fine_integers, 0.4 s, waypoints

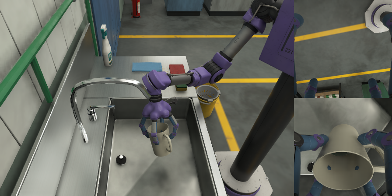R 660 -227 860, 12 38 -92, 74 58 34, 88, tips 0 -53 178, 54 0 178, 0 55 178, -54 -1 178. L 444 406 1193, 0 0 -100, 0 -100 0, 195, tips 0 110 179, 110 0 179, 0 -110 179, -110 0 179. Camera 1072 242 1674, -43 -60 -68, -82 58 1
65969,-22732,86007,-12656,-27452,-6254,8770,0,-5278,17837,5411,-42,17817,-9,5452,17831,-5351,-54,17799,44420,40562,119278,-31398,3,15,19540,0,10979,17881,10987,0,17877,2,-10986,17877,-10987,-4,17877

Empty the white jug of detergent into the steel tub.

65976,-21204,85512,-12597,-27481,-6336,7315,0,-4131,17574,3685,4,17372,-7,3663,17387,-3643,-13,17365,44401,40550,119287,-31418,2,-2,19540,0,10979,17881,10987,0,17877,2,-10987,17877,-10987,-4,17877
